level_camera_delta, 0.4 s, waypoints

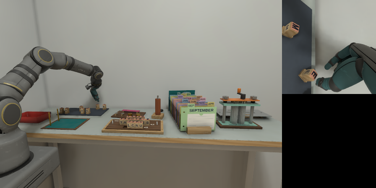R -303 220 1003, 20 97 17, -65 0 76, 12, tips 13 22 105, 13 57 105, 6 37 62. Base. Camera 292, 0 18 98, 100 2 0

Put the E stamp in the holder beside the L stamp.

R501534501500501499501t500499499i500501500m500500500 B500500500
